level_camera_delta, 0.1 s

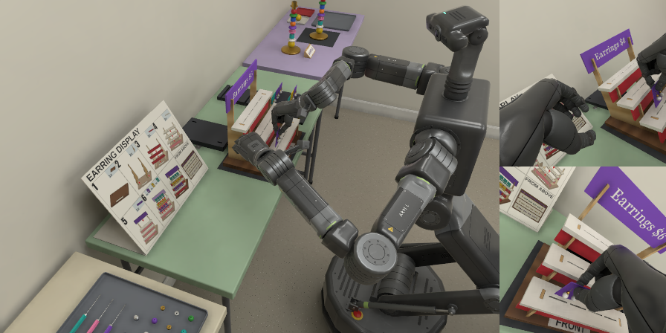R 103 814 1125, -14 99 6, -86 -15 48, 0, tips 15 40 124, 17 52 126, 6 45 62, -10 42 56, -22 42 51. L 15 753 930, -5 82 57, 54 50 -68, 30, tips 15 -25 125, 21 -70 126, 4 -69 125, -13 -70 121, -28 -72 109. Base. Camera 977, 0 66 75, 100 0 0

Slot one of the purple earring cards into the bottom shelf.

R500510499500500500500t502511496i502489496m500500500r500499501l500500500 L500500501500500500501t500500500i500500499m500500500r500500500l500500500 B500500500
